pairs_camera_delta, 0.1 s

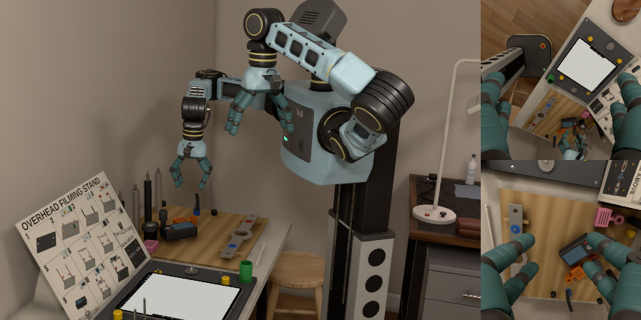R -146 65 1727, -7 96 28, -99 -9 8, 52, tips 18 -34 131, 19 34 131, -19 33 131, -19 -34 131. L 43 -75 1296, -3 95 30, -95 6 -30, 112, tips 19 66 131, 19 -66 131, -19 -66 131, -19 66 131. Base. Camera 820, 4 -96 -29

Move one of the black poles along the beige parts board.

R: position x=-63 y=-41 z=+18 rotation rx=+0.5 ry=-2.8 rz=-1.2 grip=-1 thumb thumb_x=+0 thumb_y=+0 thumb_z=+0 index index_x=+0 index_y=-1 index_z=+0 middle middle_x=+0 middle_y=+0 middle_z=+0 ring ring_x=+0 ring_y=+0 ring_z=+0 | L: position x=+0 y=+0 z=+0 rotation rx=-0.1 ry=+0.0 rz=+0.0 | base forward=+0 left=+0 turn_left=+0.0
